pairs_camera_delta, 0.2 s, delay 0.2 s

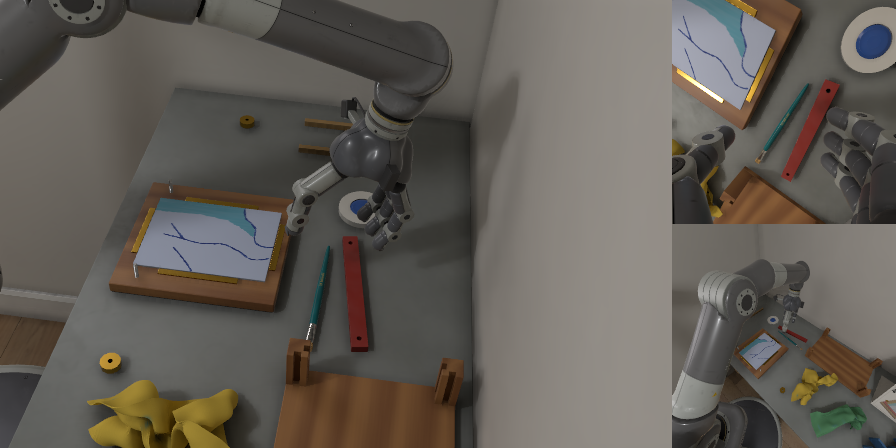R 6 -2 1145, -33 71 62, 88 1 47, 103, tips 0 -69 176, 30 56 178, 0 57 178, -30 58 178. Base. Camera 905, 6 -72 -69

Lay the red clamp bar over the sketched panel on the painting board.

position x=+50 y=+29 z=+9 rotation rx=-3.6 ry=+9.6 rz=+12.9 grip=-31 thumb thumb_x=+0 thumb_y=+16 thumb_z=+0 index index_x=+0 index_y=-18 index_z=+0 middle middle_x=+0 middle_y=-19 middle_z=+0 ring ring_x=+0 ring_y=-18 ring_z=+0 | base forward=+0 left=+0 turn_left=+0.0
